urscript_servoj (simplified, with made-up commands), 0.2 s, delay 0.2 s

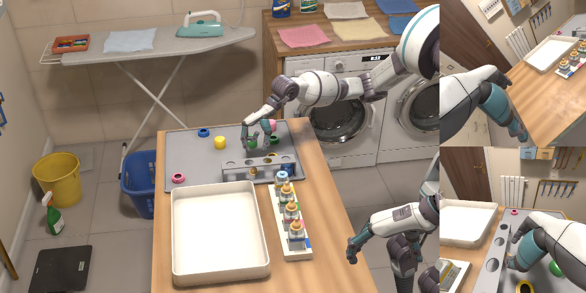R joints -3 40 18 119 45 -65 43, 550 -443 103, 20 44 -88, 89 -45 -2, 23, tips 21 28 153, 22 88 155, 9 54 93. L joints 58 72 -34 117 81 -73 8, 599 353 352, 1 0 -100, -87 50 -1, 119, tips 21 14 152, 30 -130 154, 6 -130 154. Torso joints 555. Base. Camera 1194 942 1268, -27 -75 -60, -92 38 -6
right: servoj([-0.0511, 0.7059, 0.3070, 2.0765, 0.7891, -1.1362, 0.7585])
right: rq_move(206)
right: set_thumb([0.021, 0.028, 0.153])
right: set_index([0.022, 0.088, 0.155])
right: set_middle([0.009, 0.054, 0.093])
left: servoj([1.0123, 1.2579, -0.5869, 2.0463, 1.4063, -1.2655, 0.1471])
left: rq_move(0)
left: set_thumb([0.021, 0.014, 0.152])
left: set_index([0.030, -0.130, 0.154])
left: set_middle([0.006, -0.130, 0.154])
set_torso([0.555])
set_base([0.000, 0.000, 0.0000])

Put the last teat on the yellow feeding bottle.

right: servoj([-0.0691, 0.6559, 0.2962, 2.0269, 0.7414, -1.0667, 0.7481])
right: rq_move(207)
right: set_thumb([0.022, 0.028, 0.153])
right: set_index([0.022, 0.087, 0.155])
left: servoj([1.0136, 1.2575, -0.5875, 2.0474, 1.4052, -1.2681, 0.1482])
set_base([0.000, 0.000, 0.0001])
